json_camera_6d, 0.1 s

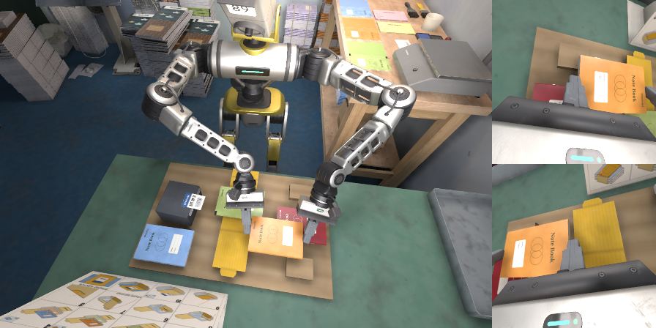R 4 200 734, 6 99 13, -99 4 11, 0. L 183 223 717, -25 93 26, -96 -27 4, 0. Base. Camera 790, 0 -58 -81
{"right": {"position": [0.004, 0.200, 0.734], "rotation": [-0.103, 0.140, -0.985, -0.993, 0.041, 0.109], "gripper": 0.000}, "left": {"position": [0.183, 0.223, 0.717], "rotation": [-0.112, 0.244, -0.963, -0.961, -0.274, 0.042], "gripper": 0.000}, "base": [0.000, 0.000, 0.000]}

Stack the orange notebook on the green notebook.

{"right": {"position": [-0.026, 0.169, 0.756], "rotation": [-0.106, 0.145, -0.984, -0.992, 0.049, 0.114], "gripper": 0.000}, "left": {"position": [0.146, 0.192, 0.739], "rotation": [-0.112, 0.243, -0.963, -0.957, -0.289, 0.038], "gripper": 0.000}, "base": [0.000, 0.000, 0.000]}
